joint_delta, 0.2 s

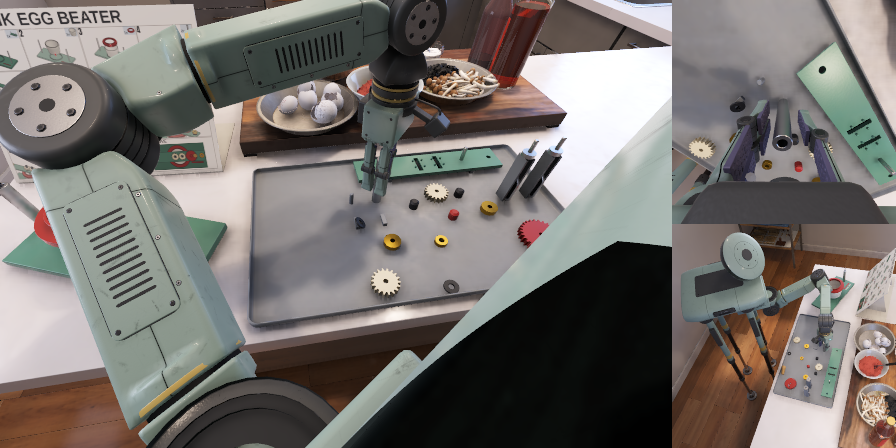R joints -1 112 76 106 65 97 52, 472 -372 66, 0 1 -100, 32 -95 0, 36. Torso joints 611. Base. Head -40 50. Camera 215 -49 421, 49 -41 -77, -64 -76 0

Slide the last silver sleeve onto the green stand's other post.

R500500500500500500500464 B500500500
